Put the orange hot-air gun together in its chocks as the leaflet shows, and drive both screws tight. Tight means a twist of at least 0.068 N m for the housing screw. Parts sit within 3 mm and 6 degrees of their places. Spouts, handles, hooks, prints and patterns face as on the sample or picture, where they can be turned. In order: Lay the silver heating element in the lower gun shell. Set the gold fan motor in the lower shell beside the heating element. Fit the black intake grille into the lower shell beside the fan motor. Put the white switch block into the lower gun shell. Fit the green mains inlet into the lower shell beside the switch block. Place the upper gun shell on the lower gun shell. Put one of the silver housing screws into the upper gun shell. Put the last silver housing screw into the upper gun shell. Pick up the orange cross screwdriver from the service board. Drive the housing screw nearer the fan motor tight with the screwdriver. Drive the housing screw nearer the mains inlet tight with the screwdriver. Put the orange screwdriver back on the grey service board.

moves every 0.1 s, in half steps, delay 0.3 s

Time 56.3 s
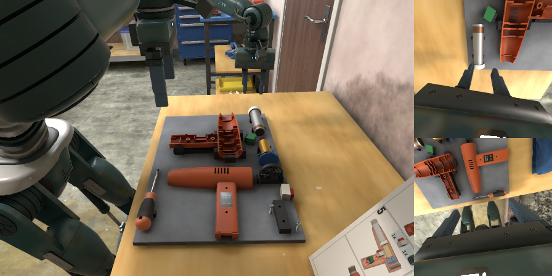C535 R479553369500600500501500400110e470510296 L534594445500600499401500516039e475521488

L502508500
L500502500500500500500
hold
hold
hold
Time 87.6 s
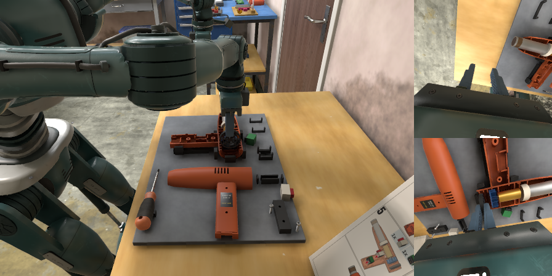C535 R511600400499600500500500600006e485530332 L496584479501600500500500400036e436517523

R496508500
R500506500
R500508500
hold
hold
R500506500
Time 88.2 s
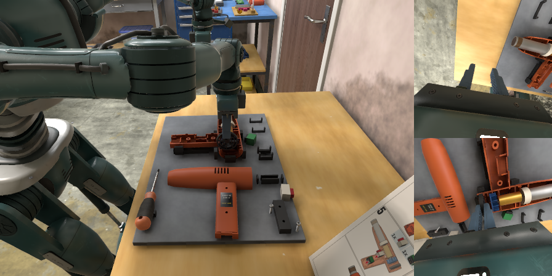C535 R509602400499600500501500600006e485531331 L496584479501600500500500400036e436517523

R500502500 L500500500
R500500500
R498498500
hold
R500498500
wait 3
R500496500
R498492500
R494488498502500500500
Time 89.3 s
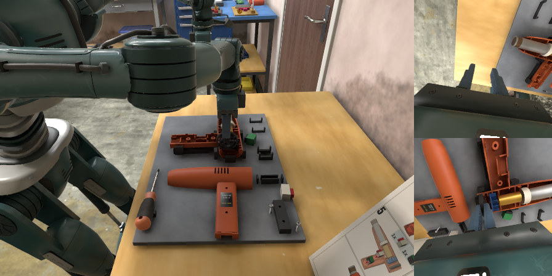C535 R509601400499600500501500600006e485530331 L496584479501600500500500400036e436517523

R492486498
R492488500
R494492500500498500500
R498496500
hold
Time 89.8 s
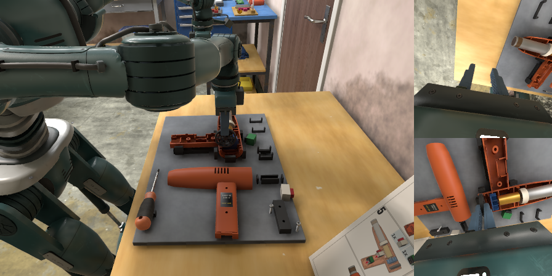C535 R508598400500600501500499600006e485529330 L496584479501600500500500400036e436517523

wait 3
R498504500
R494510500502500498500
R492516500
R490518500502502500500
R492518500
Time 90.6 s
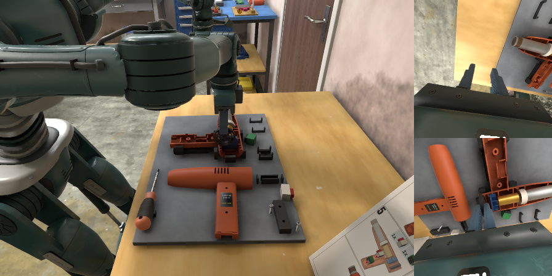C535 R507598400500600501500499600006e485529329 L496584479501600500500500400036e436517523

R494518500
R494520500
R496522500
R496524500
hold
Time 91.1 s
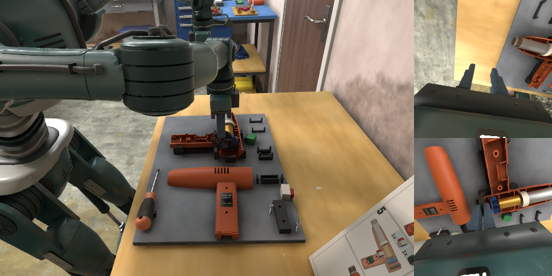C535 R506600400502600502501498600006e485530328 L496584479501600500500500400036e436517523

hold
R494520500
R494516500
R496510500
R496504500
R494500500
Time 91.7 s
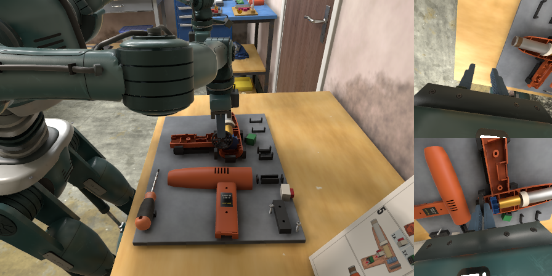C535 R506600400502600502501498600006e485530328 L496584479501600500500500400036e436517523

R494496500
hold
hold
hold
R498500500
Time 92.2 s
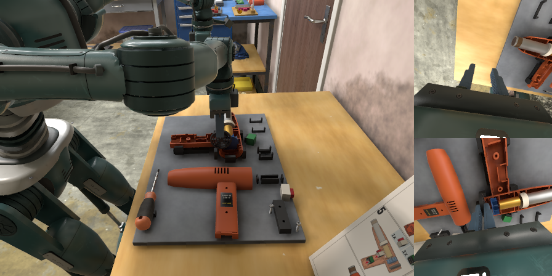C535 R505600400500600502500498600006e485530328 L496584479501600500500500400036e436517523

R494498500500498500500
R492500500498498502500
R492502500
hold
hold
hold
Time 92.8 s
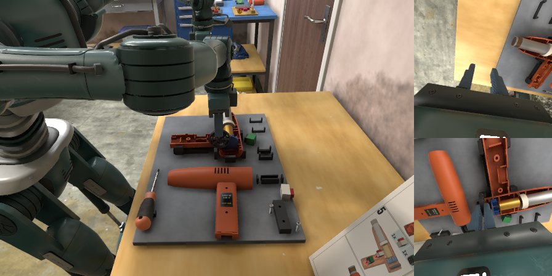C535 R504600400500600502500498600006e485529328 L496584479501600500500500400036e436517523

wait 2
R498504500
R496508500
R494514500
R490522500
R490528500
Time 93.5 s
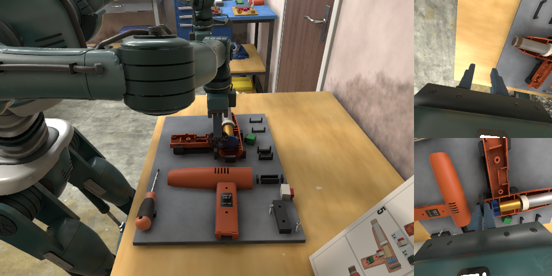C535 R503600400499600501500499600006e485530328 L496584479501600500500500400036e436517523

R490532500
R490536500 L502502500
R490538500
hold
hold
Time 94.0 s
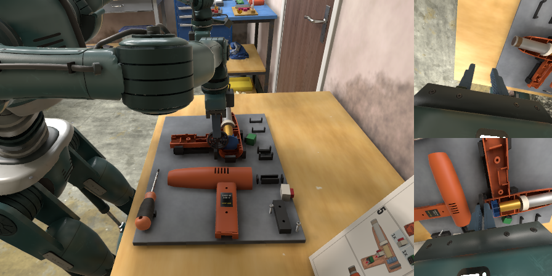C535 R503600400502600501500499600006e485530329 L496584479501600500500500400036e436517523

R492532498
R492526498
R492516498
R490508498
R490500500
R494496500
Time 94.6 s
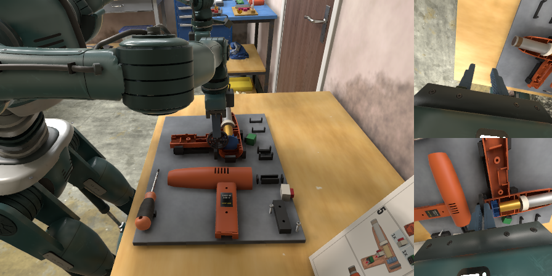C535 R503600400502600501500499600006e485530328 L496584479501600500500500400036e436517523

R500494500
hold
hold
hold
R504498500
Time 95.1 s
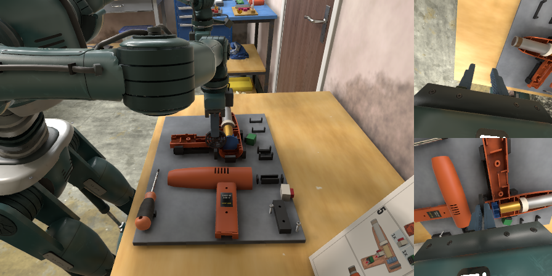C535 R502600400499600501500499600006e484529328 L496584479501600500500500400036e436517523

R510496500
R522494502
R534496502
R538504500
R534512500500500498500
R522514500
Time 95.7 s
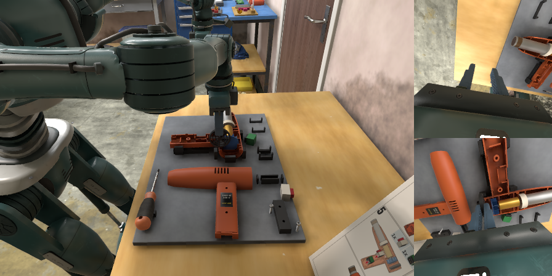C535 R505598400499600501499499600006e485529329 L496584479501600500500500400036e436517523

R508512500
R502506500
hold
hold
hold
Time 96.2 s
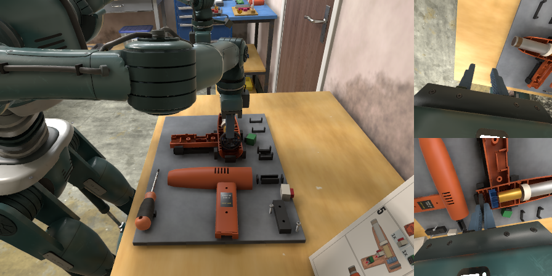C535 R512601400500600501500499600006e485531331 L496584479501600500500500400036e436517523

hold
R500504500
R500510500500500502500
R500514500
R500514500
R500512500
R500508500
hold
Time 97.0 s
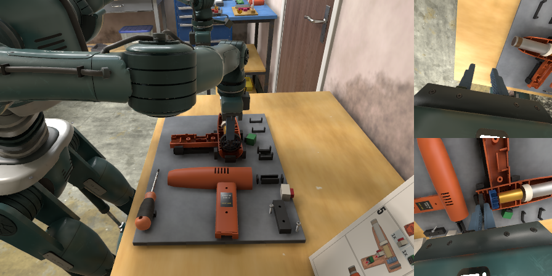C535 R512603400499600501499499600006e485532331 L496584479501600500500500400036e436517523

hold
hold
R500504500
R500508500
R500512500
R500514500
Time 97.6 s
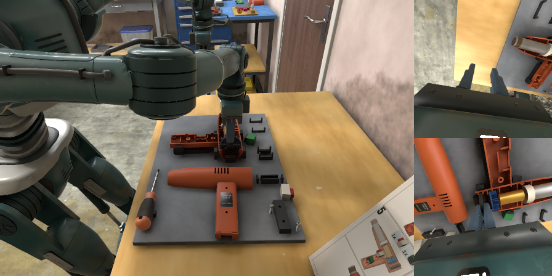C535 R512605400499600501500499600006e485533332 L496584479501600500500500400036e436517523

R500512500
hold
R500502500
hold
hold
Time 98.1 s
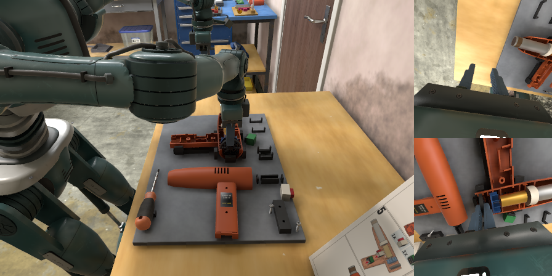C535 R512608400499600501500499600006e485535332 L496584479501600500500500400036e436517523

R500502500500500500510
R500502500500500500507
hold
hold
hold
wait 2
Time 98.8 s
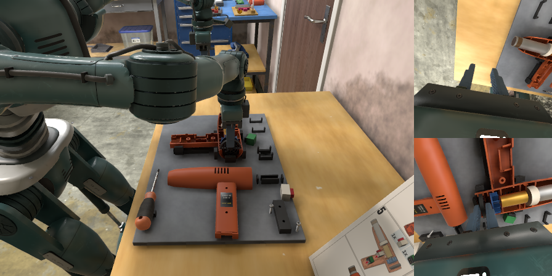C535 R512608400499600501500499600013e485535332 L496584479501600500500500400036e436517523

hold
R500494500
R500488500
R502478498
R504470492500502500533
R516464478500504500500e500472484
R530464462500504500500
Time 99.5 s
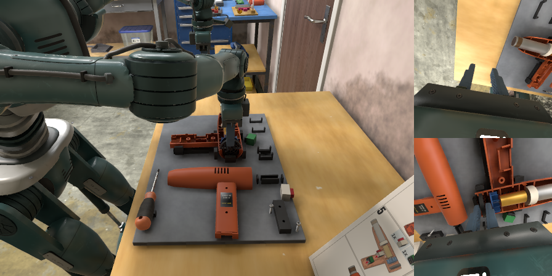C535 R512606400499600501500499600013e485534332 L496584479501600500500500400036e436517523

R544470442500506500500
R555480426500508500500
R565490416500508500500
R567500413498508500500
R565514414498508500500
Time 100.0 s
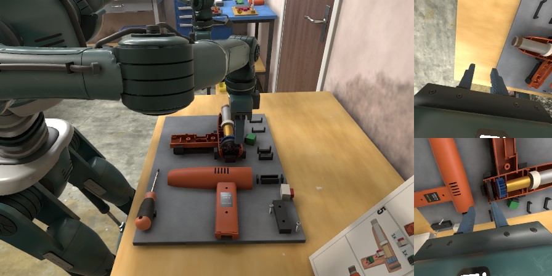C535 R518598392499600501503499600041e484529326 L496584479501600500500500400036e436517523

R559522424498508500500
R546528440500508500500
R532530456500506498500
R518524476
R508518490
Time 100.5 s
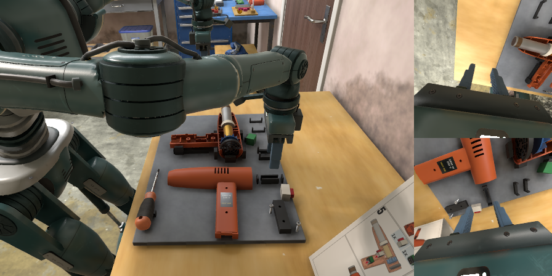C535 R535599369499600501511499599046e483530318 L496584479501600500500500400036e436517523

hold
hold
R500500500
hold
hold
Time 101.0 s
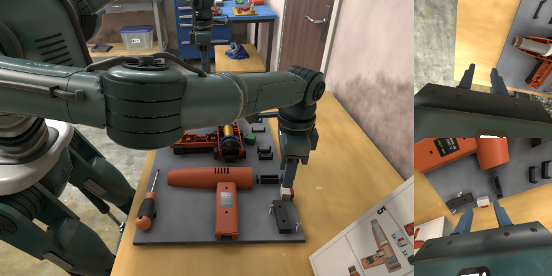C535 R540605363500600501514499599046e482534317 L496584479501600500500500400036e436517523

R500512500
R500526500
R502540500
R502544500
R500536500
R500522502
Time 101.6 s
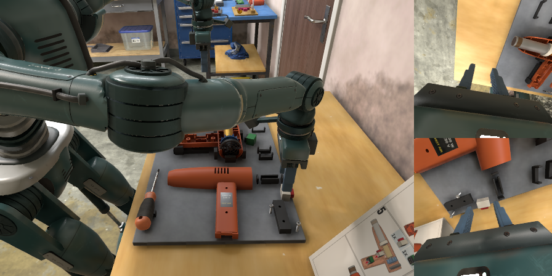C535 R540609363500600501514499599046e482535318 L496584479501600500500500400036e436517523

R500508500
hold
hold
R500500500
R500500500498500500478
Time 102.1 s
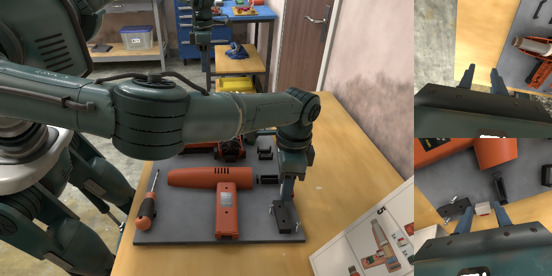C535 R540615363500600501514499599046e482540320 L496584479501600500500500400036e436517523

hold
hold
hold
hold
hold
hold
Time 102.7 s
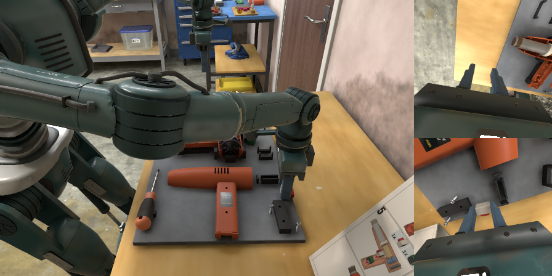C535 R540615363500600500514500599032e482540320 L496584479501600500500500400036e436517523

R500500500500500500490
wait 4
R500496500
R500490500
R500482502
R496474504500496500500
R490466512500486502500
R480462522502474502500
R466464536502460500500
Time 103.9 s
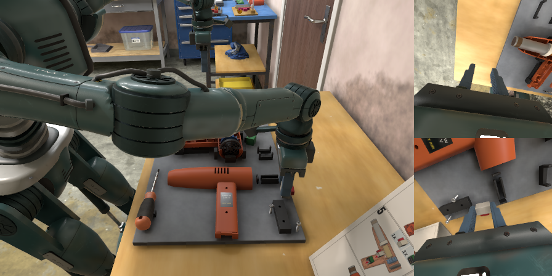C535 R540613363500600500513500599032e482538320 L496584479501600500500500400036e436517523

R454464550500446500500
R442470564500436500500
R433476571500434500500
R429482575500436502500
R425484579502436502500
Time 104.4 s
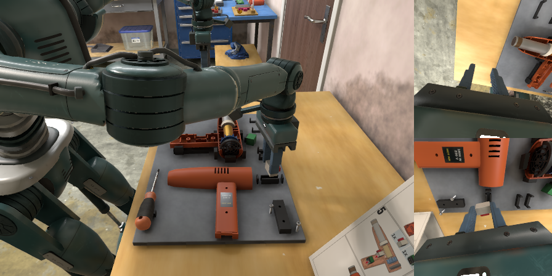C535 R531603373500600500476500597032e482533318 L496584479501600500500500400036e436517523

R425488579502438502500
R425492577500438500500
R427498577500434500500e508494550
R431504573502434500500e506496552
R437512566502436502500
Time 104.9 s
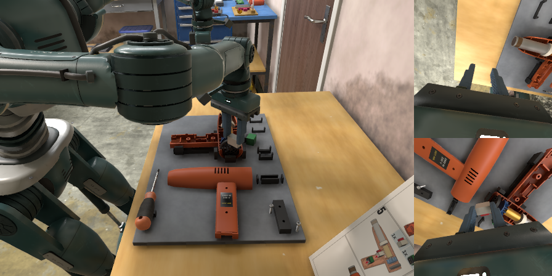C535 R511598394500600501424499566032e484530324 L496584479500600500500500400036e436517523

R448520558502442500500
R462526544502454500500
R474526528500468500500
R486520514500482500500
R494516506
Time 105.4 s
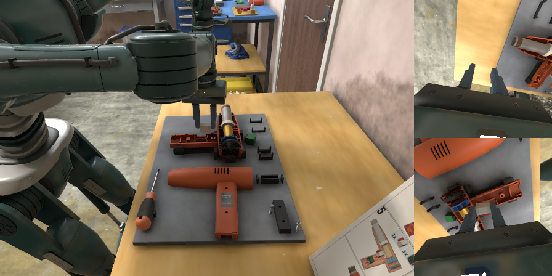C535 R494601412500600501401499512032e485530338 L496584479501600500500500400036e436517523

hold
R500502500500500500500
hold
hold
hold
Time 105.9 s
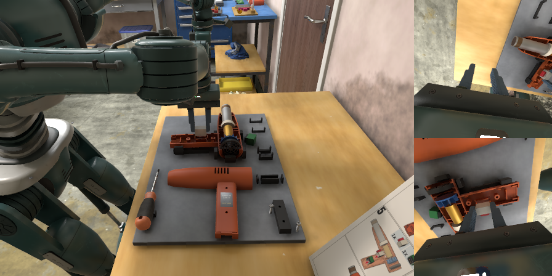C535 R492606415499600501400499500032e485533342 L496584479501600500500500400036e436517523

R500502498
R500504498500500498500
R500508498
R500510500
R500510500
R500506500
R500504500
hold
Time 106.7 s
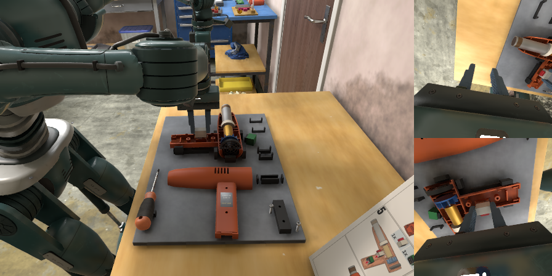C535 R492607414500600501400500500032e485534342 L496584479501600500500500400036e436517523

hold
hold
R500502500
R500504500
R500508500
R500510500
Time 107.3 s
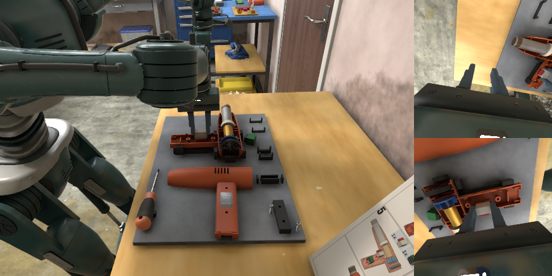C535 R492608415500600501400500500032e485535342 L496584479501600500500500400036e436517523

R500508500
R500504500
R500502500
hold
hold
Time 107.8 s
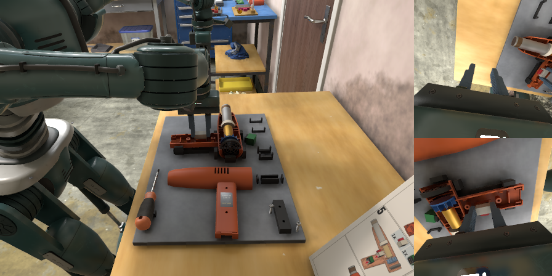C535 R492610414500600501400500500032e485536342 L496584479501600500500500400036e436517523

R500500500500498500510
R500500500500498500509
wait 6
R500494500 L506500488500502500505
R500488500 L514502474500506500500
R500480498 L524502456500510500500
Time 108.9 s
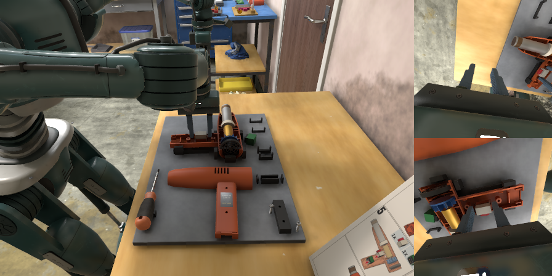C535 R492610414500600501400500499041e485536342 L496584479501600500500500400036e436517523

R500470494500498500500 L532504440500512500500
R500456484500490500500 L541506422500514500500e574480451
R500444472500480500500 L547508410500514500500e580480439
R496434452500468500500 L551508404500516500500e581486431
R495428434498456500500 L551510404498516500500e577498427
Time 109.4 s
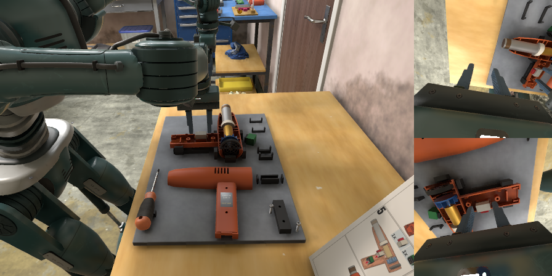C535 R491606414500600501400500499041e485533341 L501585470501600500493500400041e445515518

R495428416498448500500 L551512406498516498500e571502423
R495432406500446500500 L551518406500516498500
R495438398500448500500 L551522408500518498500
R495442396498448502500 L549530410500520500500
R493446394498450502500 L543540420500518500500
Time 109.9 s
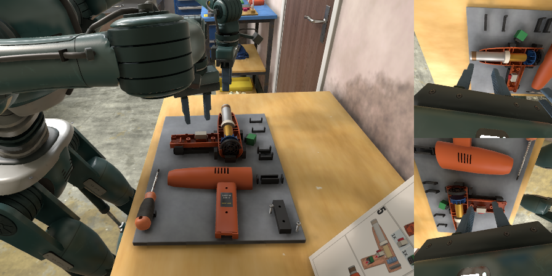C535 R491588399501600501406501465041e484522324 L515588444500600499479499402041e467512498

R493448390498450500500 L537550432498518498500
R493452390498448500500 L526548452498514498500
R493454390498446502500 L518544468500510500500
R495462392498442502500 L510532484500506498500
R495470396498440502500 L504522496
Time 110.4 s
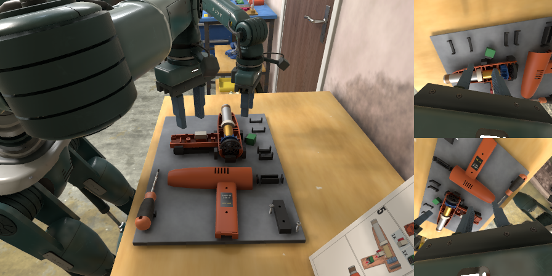C535 R489572370501600501434502425041e472516296 L527597420500600499462499408041e480520475

R495482412498446500500e434506445 L500510502
R495492428498454500500 L500504500500500500500
R496498450498466500500 L500500500
R498502472498480500500
R500504488
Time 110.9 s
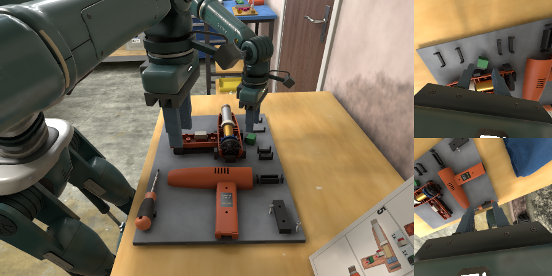C535 R487562342501600501481501402041e453518275 L529605416500600499457499410041e482526470

hold
R500500500500500502500
R500500500
hold
hold
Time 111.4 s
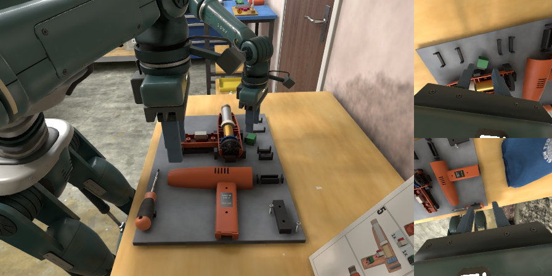C535 R486562334501600500499500400041e447519271 L529605416500600499457499410041e482526470

L500512500
L500524502
L500538502
L500542502500498500500
L500536500
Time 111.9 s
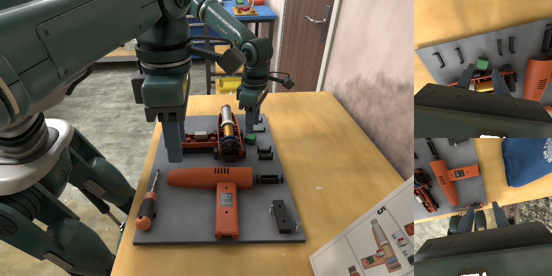C535 R486562334500600500499500400041e447519271 L529607416500600499457499410041e482526470

L500522500
L500510500
hold
hold
hold
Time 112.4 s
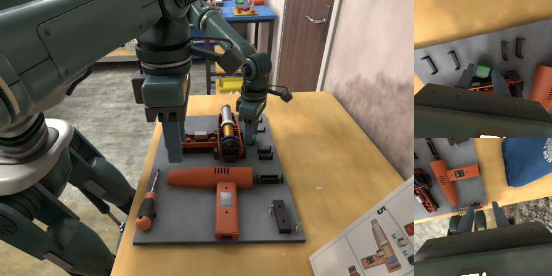C535 R486562334500600500499500400041e447519271 L529616416500600499458499409041e482532468

hold
L500500500500500500474
hold
hold
hold
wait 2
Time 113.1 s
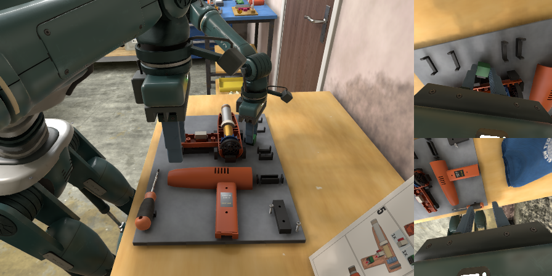C535 R486562334500600500499500400041e447519271 L529616416500600499458499409027e482532468

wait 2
L500496500
L500490500
L500482500e502480500
L496474500e500474502
L488458500502498500500e498472510
L476446500502494500500
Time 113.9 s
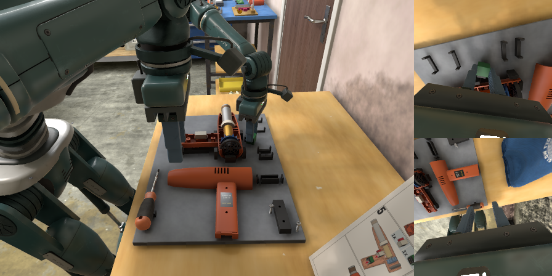C535 R486562334500600500499500400041e447519271 L529614416500600499458499409026e483530468

L458440498500488500500
L440440496500484502500
L422446495500482502500
L408458493500480502500
L400472493500478502500
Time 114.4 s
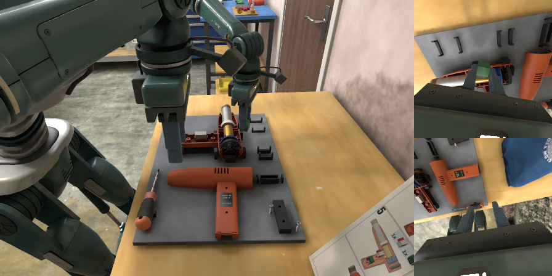C535 R486562334500600500499500400041e447519271 L522601415501600499464500407026e481522472

L396484493500478502500e484466520
L396498491500478500500
L398512493500478500500
L408530493500480502500
L424544495500482502500
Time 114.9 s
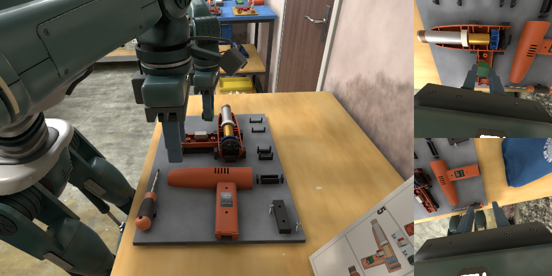C535 R486562334500600500499500400041e447519271 L496592414501600500483500401026e476511481

L444548496500486502500
L464544496500492502500e512518482
L482534498500496500500
L494520500
L500510500
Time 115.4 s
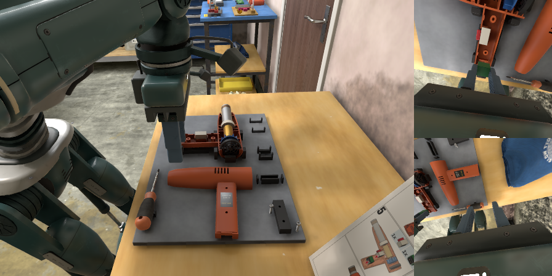C535 R486562334500600500499500400041e447519271 L476602412500600500499500400026e477512479

hold
L500500500
hold
hold
hold
hold
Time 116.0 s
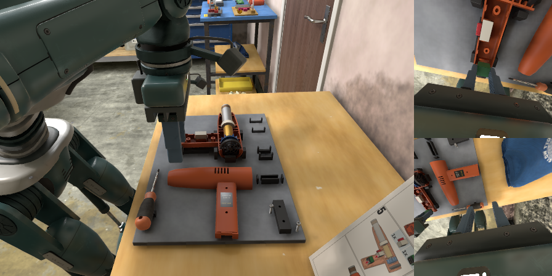C535 R486562334500600500499500400041e447519271 L474606412500600500500500400026e478514477

L502502500500500498500
L500506500
L498508500502498498500
L500508500
L500506500500500498500
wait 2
